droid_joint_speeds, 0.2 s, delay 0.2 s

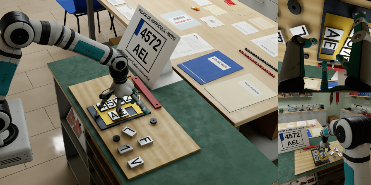R joints -3 18 108 1 47 -52, 586 35 938, 12 1 -99, 57 82 8, 73, tips 0 -46 146, 104 -34 137, 26 37 147, -25 34 146, -106 -35 135. Torso joints 606. Base. Camera 199 -1145 1990, 28 73 -62, 94 -35 1

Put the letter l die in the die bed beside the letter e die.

[0.15, -0.12, 0.14, -0.02, -0.14, 1.65, 0.50, 0.000, 0.000, 0.000, 0.004, 0.001, -0.005, 0.000, 0.000, 0.000, 0.000, 0.000, 0.000, 0.000, 0.000, 0.000, 0.000, 0.000, 0.000, 0.00]
